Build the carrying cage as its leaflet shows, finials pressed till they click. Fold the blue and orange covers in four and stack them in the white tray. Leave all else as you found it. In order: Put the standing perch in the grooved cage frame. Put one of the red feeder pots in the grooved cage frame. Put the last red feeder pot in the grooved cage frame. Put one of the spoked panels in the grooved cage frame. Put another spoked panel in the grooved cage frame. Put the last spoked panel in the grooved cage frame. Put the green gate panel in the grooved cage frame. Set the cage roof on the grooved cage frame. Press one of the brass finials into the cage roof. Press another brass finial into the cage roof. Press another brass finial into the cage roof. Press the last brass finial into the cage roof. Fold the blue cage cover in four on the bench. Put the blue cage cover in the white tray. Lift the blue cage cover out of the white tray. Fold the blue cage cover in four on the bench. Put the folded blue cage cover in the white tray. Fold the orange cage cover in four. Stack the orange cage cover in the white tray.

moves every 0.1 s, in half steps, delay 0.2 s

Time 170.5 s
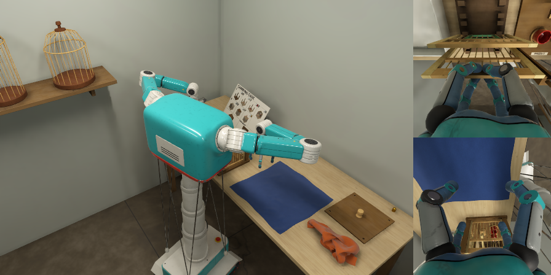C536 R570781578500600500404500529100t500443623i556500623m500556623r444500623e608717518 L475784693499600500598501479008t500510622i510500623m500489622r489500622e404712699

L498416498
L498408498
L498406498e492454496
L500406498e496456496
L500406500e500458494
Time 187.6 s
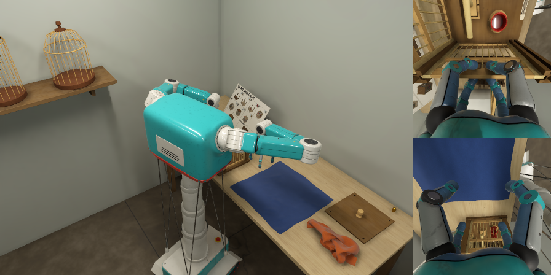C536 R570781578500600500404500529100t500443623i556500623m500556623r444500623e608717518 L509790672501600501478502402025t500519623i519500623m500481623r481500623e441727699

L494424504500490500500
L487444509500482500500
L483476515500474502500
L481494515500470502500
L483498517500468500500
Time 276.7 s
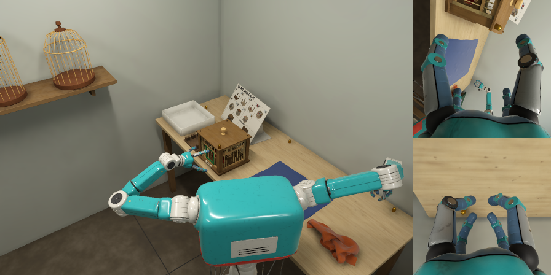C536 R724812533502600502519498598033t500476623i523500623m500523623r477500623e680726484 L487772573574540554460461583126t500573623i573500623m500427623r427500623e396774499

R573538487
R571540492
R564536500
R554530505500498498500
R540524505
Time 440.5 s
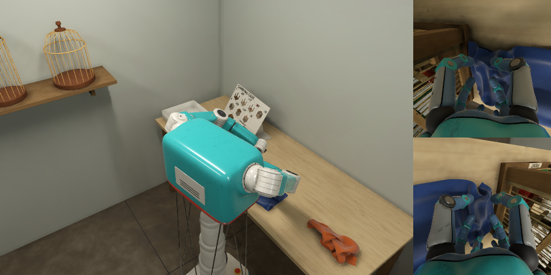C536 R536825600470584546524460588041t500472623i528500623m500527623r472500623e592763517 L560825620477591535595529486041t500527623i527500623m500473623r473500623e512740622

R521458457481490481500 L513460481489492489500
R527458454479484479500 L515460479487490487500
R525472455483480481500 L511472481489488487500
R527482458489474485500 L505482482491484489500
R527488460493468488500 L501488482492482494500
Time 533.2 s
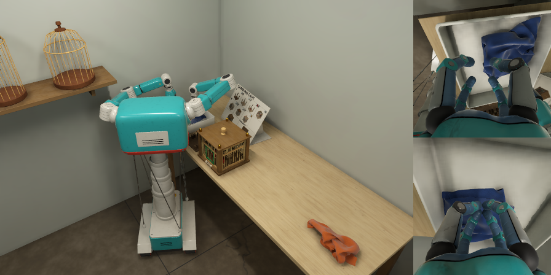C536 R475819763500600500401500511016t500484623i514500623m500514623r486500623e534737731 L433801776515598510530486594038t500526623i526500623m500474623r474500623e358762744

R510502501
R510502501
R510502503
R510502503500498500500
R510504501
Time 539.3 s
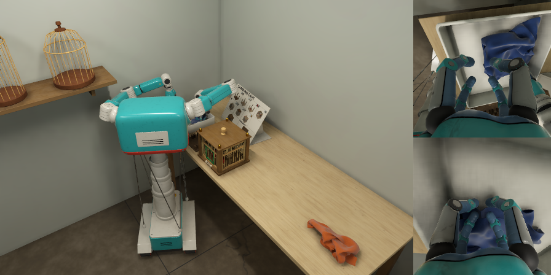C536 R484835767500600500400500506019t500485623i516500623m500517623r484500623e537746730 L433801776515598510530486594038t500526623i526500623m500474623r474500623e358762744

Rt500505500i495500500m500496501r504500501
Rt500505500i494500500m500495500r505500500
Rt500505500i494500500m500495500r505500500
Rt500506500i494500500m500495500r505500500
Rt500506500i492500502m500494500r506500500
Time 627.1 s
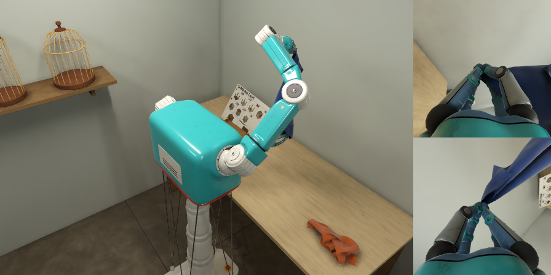C536 R597634593569550552433516573000t500494625i503500626m500507624r493500625e580640504 L607758603596482521473430566000t500507624i505500627m500494627r491500625e483768594

Ri461500469 Li468500471
Ri461500469
Ri461500469 Lr535500471
Ri461500469
Ri461500469
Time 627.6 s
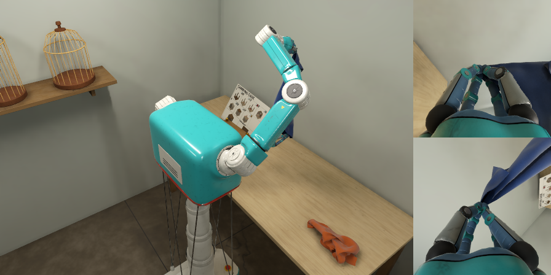C536 R597634593569550552433516573000t500494625i503500626m500507624r493500625e580640504 L607758603596482521473430566000t500506624i505500624m500495627r492500625e483768594

Ri461500469
Ri461500469
Ri461500469
Ri461500469
Ri461500469
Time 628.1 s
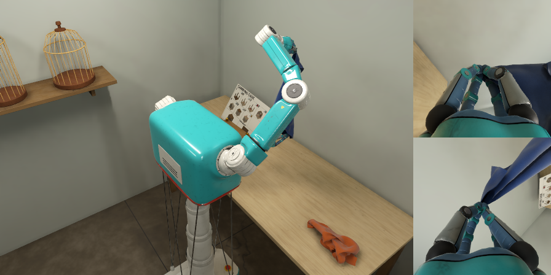C536 R597634593569550552433516573000t500494625i503500626m500507624r493500625e580640504 L607758603596482521473430566000t500506624i505500624m500495627r492500625e483768594

Ri461500469
Ri461500469
Ri461500469
Ri461500469
Ri461500469
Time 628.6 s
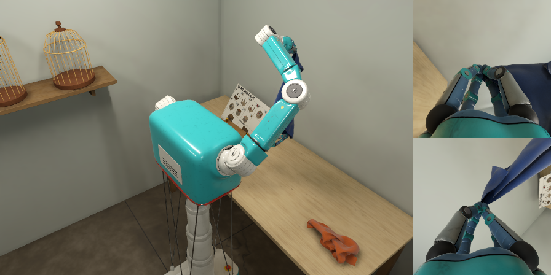C536 R597634593569550552433516573000t500494625i503500626m500507624r493500625e580640504 L607758603596482521473430566000t500506624i505500624m500495627r492500625e483768594

Ri461500469
Ri461500469
Ri461500469
Ri461500469
Ri461500469
Ri461500469
Ri461500469
Ri461500469
Ri461500469
Ri461500469
Ri461500469 Le501498508
Ri461500469 L500496500e502494530
Ri461500469 Le505488552
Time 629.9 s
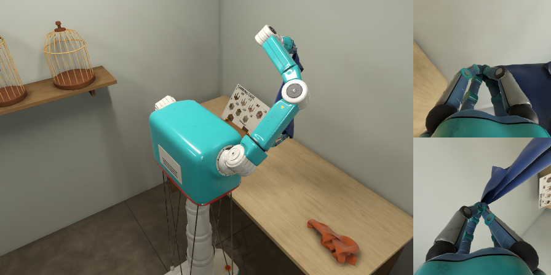C536 R597634593569550552433516573000t500494625i503500626m500507624r493500625e580640504 L607758603596482521473430566000t500506624i505500624m500495627r492500625e483768594

Ri461500469 L500496500e508484565
Ri461500469 Le512478567
Ri461500469 Le514472563
Ri461500469 Le518466561
Ri461500469 Le522462560
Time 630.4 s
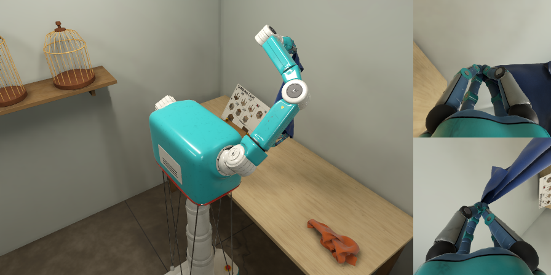C536 R597634593569550552433516573000t500494625i503500626m500507624r493500625e580640504 L607758603596482521473430566000t500506624i505500624m500495627r492500625e485763610

Ri461500469 Le525456554
Ri461500469 L500494498498500500500e529452548
Ri461500469 Le531450544
Ri461500469 Le534448538
Ri461500469 Le534444532
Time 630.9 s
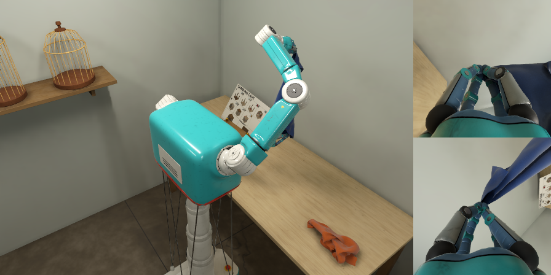C536 R597634593569550552433516573000t500494625i503500626m500507624r493500625e580640504 L607758603596482521473431567000t500506624i505500624m500495627r492500625e492751624

Ri461500469 Le537442524
Ri461500469 Le539440518
Ri461500469 Le539440513
R498498496i461500469 L498496500e534448506
R498498494i461500469 L498492500e518468505
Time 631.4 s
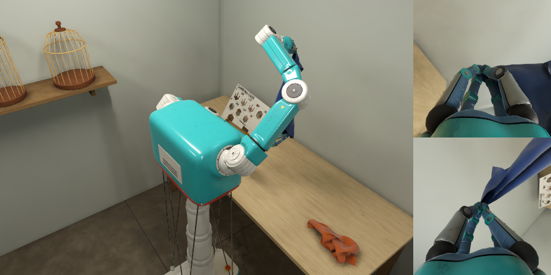C536 R597634593569550552433516573000t500494625i503500626m500507624r493500625e580640504 L607758603596482521473430566000t500506624i505500624m500495627r491500625e502736630

R501498488i461500469 L496490502504500502500
R505500482i461500469 L492486503506500504500
R508502474498498500500i461500469 L487480509508500506500
R510504465i461500469 L485476511511500509500
R515506457498498498500i461500469 L483470515515502509500
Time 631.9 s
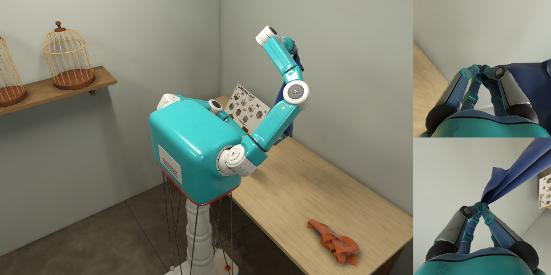C536 R598634591569550552433516573000t500494625i503500626m500507624r493500625e582641501 L606756604597484520474428564000t500506624i505500624m500495627r491500625e503730634

R517510451498496498500i461500469 L479466517517502511500
R519514445i461500469 L477460519519500513500
R522518439498496498500i461500469 L475454520521500513500
R524524433496496498500i461500469 L473448522525500516500
R524530429496496498500i461500469 L471444522529500518500e484420537
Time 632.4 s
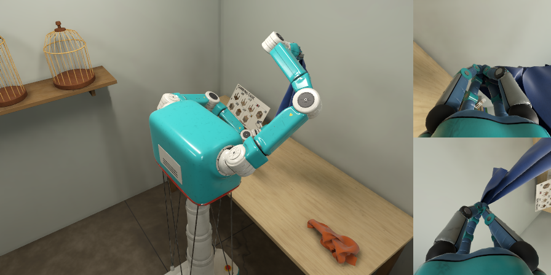C536 R603638578568550554431518571000t500494625i503500626m500507624r493500625e590645488 L601748609598491518483417553000t500506624i505500624m500495627r491500625e499718644

R523534429496496498500i461500469 L473440518531502520500
R522540431496496498500i461500469 L475434514531502522500
R522544435496494498500i461500469 L477434509531502522500
R520548441496492496500i461500469e509534418 L482432501531502520500
R516552445496488496500i461500469 L484432495531506518500
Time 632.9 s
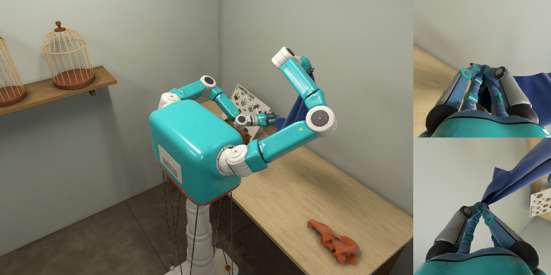C536 R610647560567550555429521567000t500494625i503500626m500507624r493500625e597653468 L594734614599505516500404528000t500506624i505500624m500495627r492500625e495695652

R513560447494486494500i461500469 L487430491531508518500e488402493
R513568447494484494500i461500469 L489430491531510518500
R513576449494484494500i461500469 L489430489529510518500
R513582451494484494500i461500469 L491430489529510518500
R511584457495484492500i461500469 L491428487529510518500
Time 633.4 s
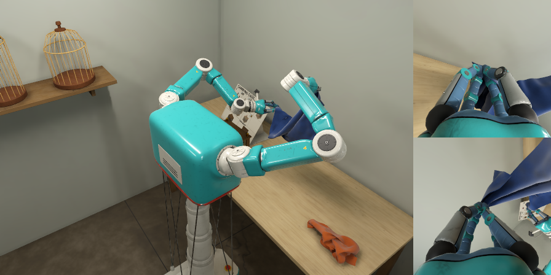C536 R614664546563549561423528557000t500494625i503500626m500507624r493500625e597664445 L591717613598517513518402499000t500506624i505500624m500495627r492500625e491670650

R509588458495484492500i461500469 L491430487529510518500
R506590464496484494500i461500469 L491430487529510516500
R504590470496484494500i461500469 L493432488529510516500
R502592476495484492500i461500469 L493434488529510518500
R501590482495484492500i461500469 L493436486527510518500
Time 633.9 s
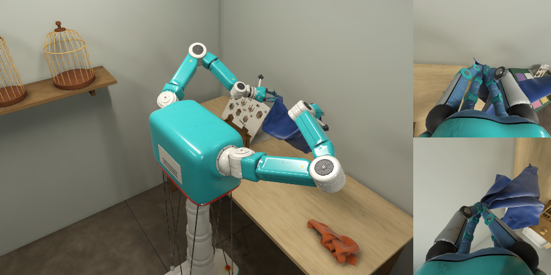C536 R617688535556547568417535544000t500494625i503500626m500507624r493500625e589672426 L589699610595530510531410471000t500506624i505500624m500495627r492500625e484647641

R499586490499484490500i461500469 L495438484525512514500e472424434
R494586496503482486500i461500469 L497438484523514511500e474432432
R492586499505480484500i461500469 L497440480523514511500e474440430
R490586503505480482500i461500469 L498442476521514511500e479444423
R488586507505480482500i461500469 L500444472521516509500e482444405
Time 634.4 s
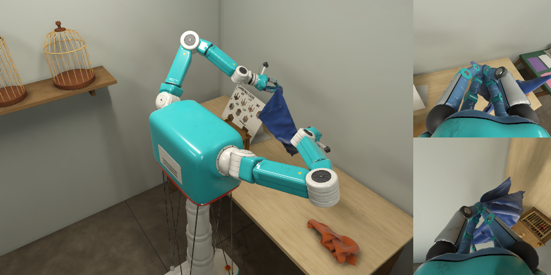C536 R616713532549542576415544530000t500494625i503500626m500507624r493500625e586678420 L588683607591540509538424447000t500506624i505500624m500495627r492500625e477628624

R489576509505480484500i461500469 L502450472519514509500e487452395
R491556509505486486500i461500469 L504462476514510507500e494466407
R494538508505490490500i461500469 L503470482510508503500e497478424
R494532508503492492500i461500469 L503472486508506501500e498486438
R494534508503492492500i461500469 L501476486508506503500e500492444
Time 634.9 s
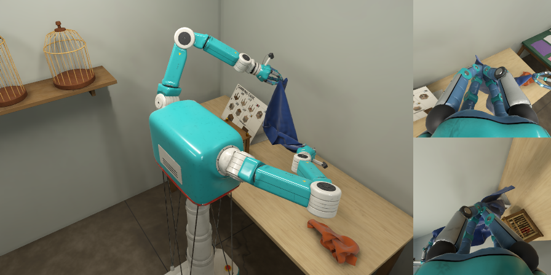C536 R613732535541532585418554519000t500494625i503500626m500507623r493500625e589691421 L588671600589546505536438431000t500506624i505500624m500495627r492500625e474617600

R494530508503492492500i461500469 L499482486508506504500e499494460
R492528507502492494500i461500469 L499482486508504506500e499498482
R493528510502494494500i461500469 L501482490508504504500e499500492
R493528512500494494500i461500469 L503478492510504505500e499498490
R491530509500492494500 L501476486510504505500e499498490
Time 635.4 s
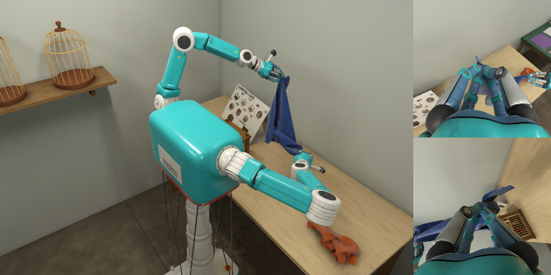C536 R611741537537528589420558515000t500494625i503500626m500507623r493500625e590702422 L589666597588548503534443425000t500506624i505500624m500495627r492500625e473615591

R489540511503490492500 L503474480510506505500e499500488
R487546517505490490500 L503470478510508505500e501500486
R489542519504490492500 L503472480510508505500e501500488
R489536515502492494500 L503476482510508503500e501500492
R491528511500494494500 L501482486508506503500e502500496
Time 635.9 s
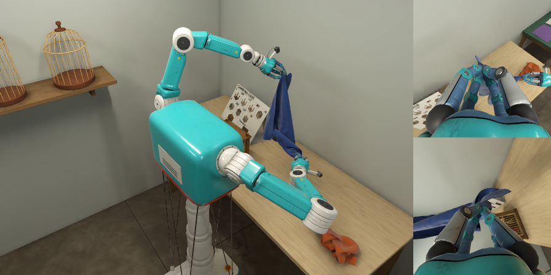C536 R609752541531523592423564510000t500495625i503500627m500507623r493500625e589716424 L590660593586551503532452418000t500506624i505500624m500495627r492500625e473615587

R491520509500494494500 L501484488506504502500e502500500
R494512508 L501488492e502500504
R496506504502498498500 L498492496
hold
hold
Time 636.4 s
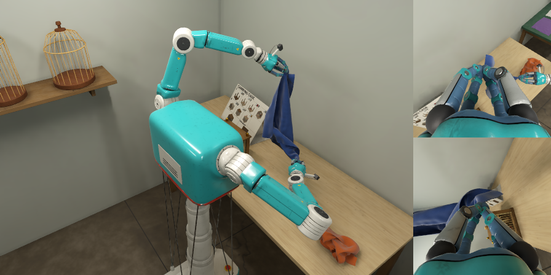C536 R607758544527521594426567507000t500495625i503500627m500507623r493500625e588723425 L591656590585553503530457415000t500506624i505500624m500495627r492500625e474615587

hold
hold
R498498500
hold
R500498502
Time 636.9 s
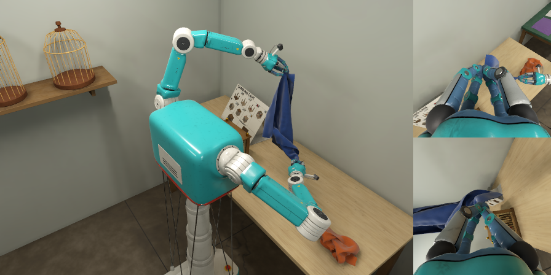C536 R607759544527521594426567507000t500495625i503500627m500507623r493500625e588723425 L591656590585553503530457415000t500506624i505500624m500495627r492500625e474615587

hold
hold
hold
hold
hold
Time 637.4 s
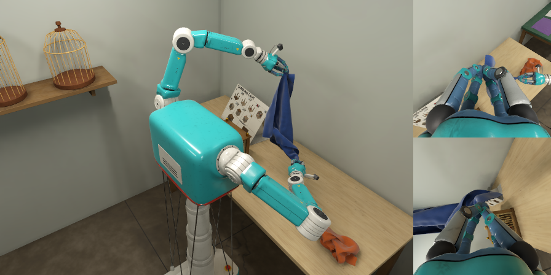C536 R607759544527521594426567507000t500495625i503500627m500507623r493500625e588724426 L591656590585553503530457415000t500506624i505500624m500495627r492500625e474615587

Rt500524483i465500474m500472478r530500476
Rt500503495i485500490m500493492r509500491
Rt500480499i511500498m500522500r478500499
Rt500465498i537500498m500529500r471500499
Rt500470500i540500496m500536501r463500499
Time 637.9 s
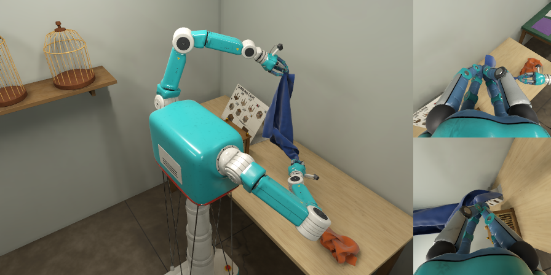C536 R607759544527521594426567507002t500493625i504500627m500508622r492500624e588724426 L591656590585553503530457415000t500506624i505500624m500495627r492500625e474615587

Rt500480499i532500498m500523501r477500500
Rm500511500r489500500
Rt500497499i505500499
hold
hold
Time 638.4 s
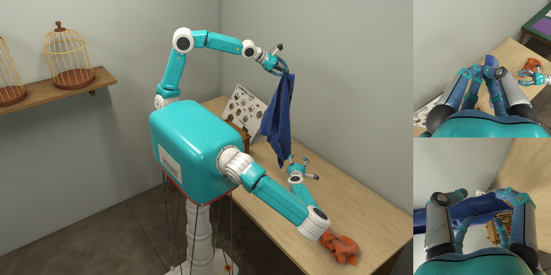C536 R607759544527521594426567507069t500459624i541500623m500541623r458500623e588724426 L591656590585553503530457415000t500506624i505500624m500495627r492500625e474615587

hold
hold
hold
hold
R496496496
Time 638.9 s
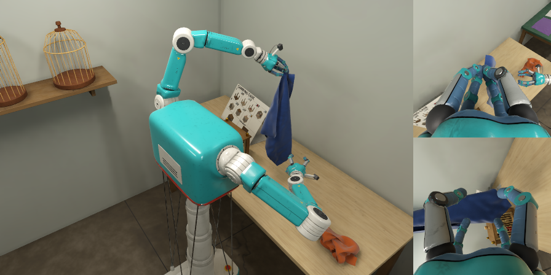C536 R607759544527521594426567507070t500458623i541500623m500542623r458500623e588724426 L591656590585553503530457415000t500506624i505500624m500495627r492500625e474615587

R495494490
R493494484
R493494482
R493494482
R493494482
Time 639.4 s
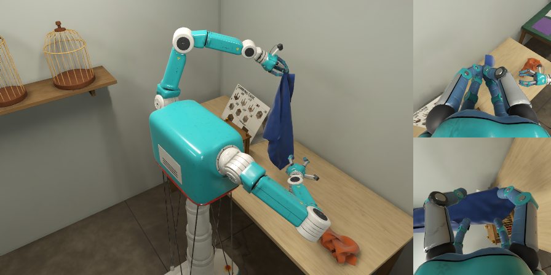C536 R606758542527521594426567507070t500458623i541500623m500542623r458500623e586723423 L591656590585553503530457415000t500506624i505500624m500495627r492500625e474615587

R493494482
R493494484
R495494486
hold
hold
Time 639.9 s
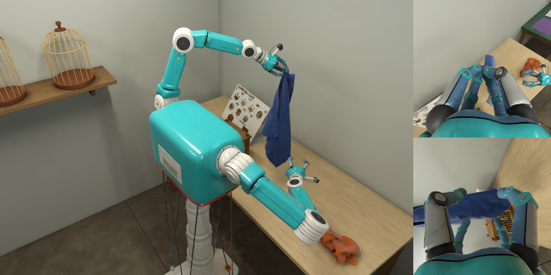C536 R605757537527521594426567507070t500458623i541500623m500542623r458500623e583721419 L591656590585553503530457415000t500506624i505500624m500495627r492500625e474615587

hold
hold
hold
hold
hold
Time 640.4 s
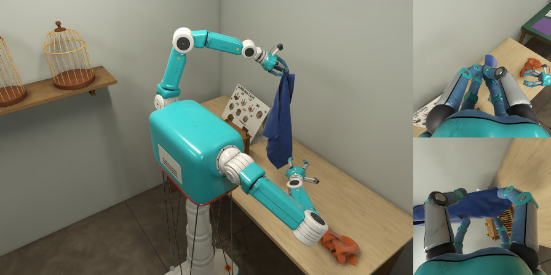C536 R605757537527521594426567507070t500458623i541500623m500542623r458500623e583721419 L591656590585553503530457415000t500506624i505500624m500495627r492500625e474615587

hold
hold
hold
hold
hold
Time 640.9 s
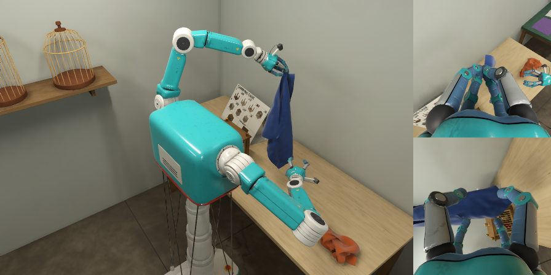C536 R605757537527521594426567507070t500458623i541500623m500542623r458500623e583721419 L591656590585553503530457415000t500506624i505500624m500495627r492500625e474615587

hold
hold
hold
hold
hold
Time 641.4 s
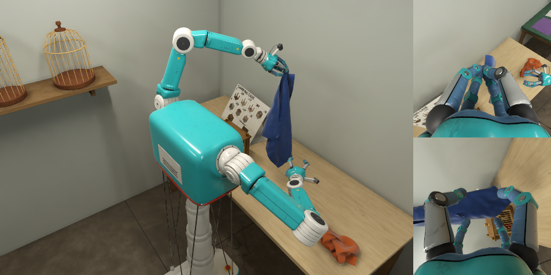C536 R605757537527521594426567507070t500458623i541500623m500542623r458500623e583721419 L591656590585553503530457415000t500506624i505500624m500495627r492500625e474615587

hold
hold
hold
hold
hold
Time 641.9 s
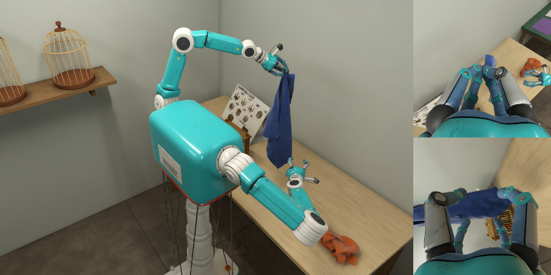C536 R605757537527521594426567507070t500458623i541500623m500542623r458500623e583721419 L591656590585553503530457415000t500506624i505500624m500495627r492500625e474615587

hold
hold
hold
hold
hold
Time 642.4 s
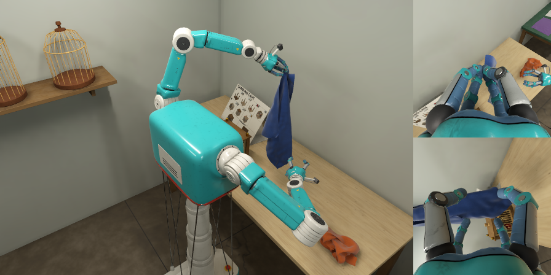C536 R605757537527521594426567507070t500458623i541500623m500542623r458500623e583721419 L591656590585553503530457415000t500506624i505500624m500495627r492500625e474615587

hold
hold
hold
hold
hold
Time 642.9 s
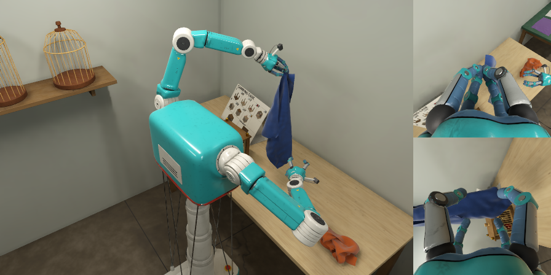C536 R605757537527521594426567507070t500458623i541500623m500542623r458500623e583721419 L591656590585553503530457415000t500506624i505500624m500495627r492500625e474615587

hold
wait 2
L498498498
R498498500500498502500 L498498498500500502500
R498500500502498506500 L496500498500500504500
R498502500503498510500 L494502498500500506500e499500508
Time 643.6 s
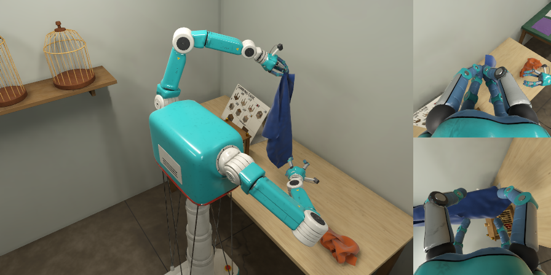C536 R605757537527521594425566507070t500458623i541500623m500542623r458500623e583721419 L591656590584554503530457415000t500506624i505500624m500495627r492500625e474615587

R498504500503498512500 L490502495499500508500e499500510
R496504500503498512500 L490502495499498510500e500500506
R496506500505498516500 L488504495497498512500e502502504
R496508500507498520500 L486506493497498514500e502502504
R496510502508498525500 L486508493497498516500e504502506
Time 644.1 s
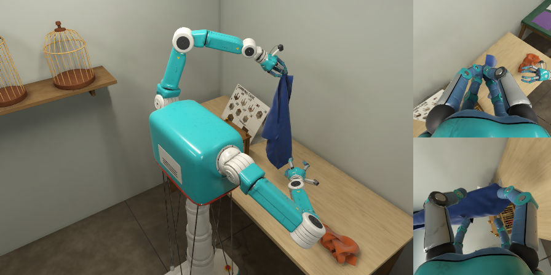C536 R604759537523521595418557507070t500458623i541500623m500542623r458500623e580725418 L589658589580560503534459416000t500506624i505500624m500495627r491500625e474615589

R494510502508496527500 L484508493497496518500e506502506
R494512502508496529500 L482510493497496520500e507504510
R494512502510496531500 L480512493497496522500e509504515
R494512504512496535500 L481512491497496522500e511506517
R492514503512494537500 L480512493494496524500e515508517
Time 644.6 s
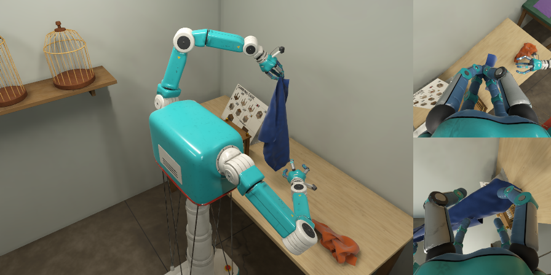C536 R603762537515518597406534508070t500458623i541500623m500542623r458500623e574735418 L584662587568573503543463418000t500506624i505500624m500495627r491500625e475616591

R492514501512494535500 L480512493494496524500e517508517
R492512501510494535500 L480514493496496524500e519510519
R492512503508494537500 L479514491496496524500e519510517
R492510503508494537500 L478512493496494524500e519510517
R492510503506494536500 L478512493497494522500e519510515
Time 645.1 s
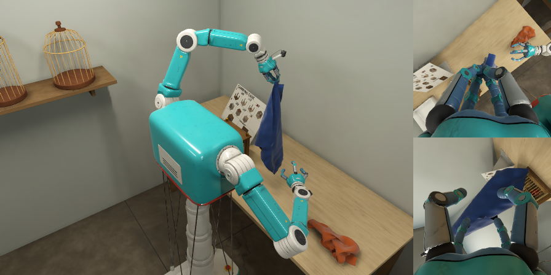C536 R600766538505512599400500505070t500458623i541500623m500542623r458500623e570743421 L579666585551586502554470421000t500506624i505500624m500495627r491500625e480618596

R492510501504492536500e503508510 L478514493497494522500e519512515
R492508503502492536500e505506510 L478514495497494520500e519514515
R492508503502492536500e507504510 L480512497499494520500e519514517
R490510503502492536500 L480512497499494520500e521514515
R490508503502492534500 L480512497497494520500
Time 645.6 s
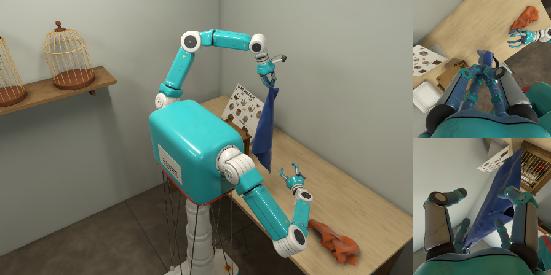C536 R598769539495508599406466498070t500458623i541500623m500542623r458500623e570745424 L573671583533594502564480426000t500506624i505500624m500495627r491500625e484622600

R492506503502492530500 L480512497497494518500
R492504501502492528500 L482510497499494516500
R492504501502494526500 L484508497499496514500
R494504502503496522500 L486508497497496514500
R494504502501496518500 L488506497497498512500
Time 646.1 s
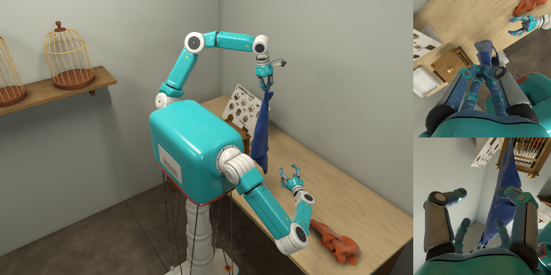C536 R596771540486504599420441491070t500458623i541500623m500542623r458500623e572746426 L568674583517598502570489430000t500506624i505500624m500495627r491500625e488624601

R494502502501496516500 L490504499499498510500
R496500500501496512500 L490502499499498508500
R496500500501498510500 L492502497500498506500
L494500498
R498498500500500504500
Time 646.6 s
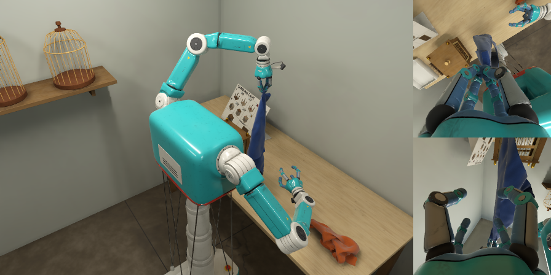C536 R595772540483500598429431488070t500458623i541500623m500542623r458500623e573747428 L566676583509600501572494431000t500506624i505500624m500495627r491500625e490625600

R498498500 L498498500
hold
hold
hold
hold
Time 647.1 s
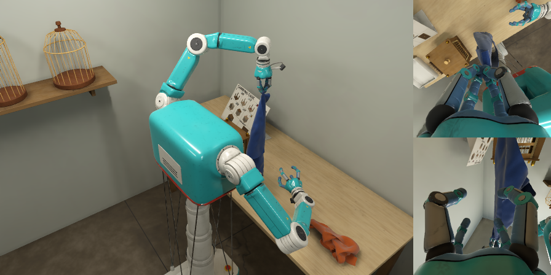C536 R595773540483500598430429488070t500458623i541500623m500542623r458500623e573747428 L565676583509600501572494431000t500506624i505500624m500495627r491500625e490625601

hold
hold
hold
hold
hold
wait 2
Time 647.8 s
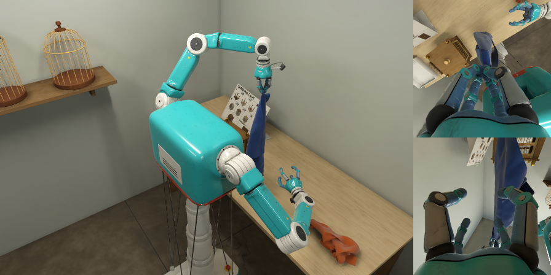C536 R595773540483500598430429488070t500458623i541500623m500542623r458500623e573747428 L565676583509600501572494431000t500506624i505500624m500495627r491500625e490625601

hold
hold
hold
hold
hold
